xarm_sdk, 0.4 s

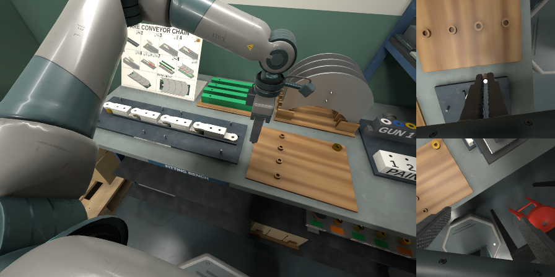R 420 -283 312, 7 -10 -99, -54 -84 4, 128. L 532 67 103, 0 -1 -100, -99 -12 0, 8. Base. Head 26 48. Camera 126 33 512, 61 29 -74, 43 -90 0
right.set_servo_cartesian([419.6, -282.5, 311.8, 177.6, -6.5, -32.6])
right.set_gripper_position(850)
left.set_servo_cartesian([532.1, 67.0, 102.7, 179.9, -0.3, -83.0])
left.set_gripper_position(55)
base.move(0.0, 0.0, 0.0)
head.move(25.7, 47.6)

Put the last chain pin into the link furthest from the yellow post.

right.set_servo_cartesian([419.5, -282.3, 311.9, 177.6, -6.6, -32.6])
left.set_servo_cartesian([566.6, 144.3, 81.3, 180.0, 0.1, -83.0])
left.set_gripper_position(0)
base.move(0.0, -0.1, 0.0)
